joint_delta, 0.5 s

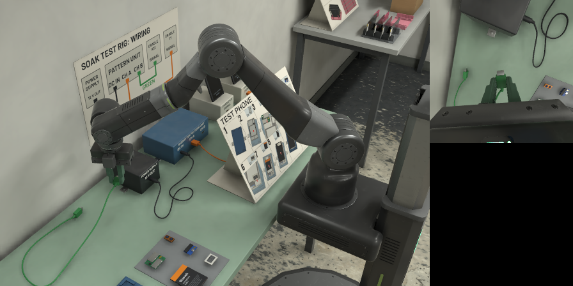R joints -37 55 62 0 63 102, 601 321 141, 1 0 -100, -90 -43 -1, 19. Torso joints 505. Base. Camera -215 1075 1074, 43 -68 -60, -85 -53 -1

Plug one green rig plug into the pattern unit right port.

R591380698501426189491 B500500500
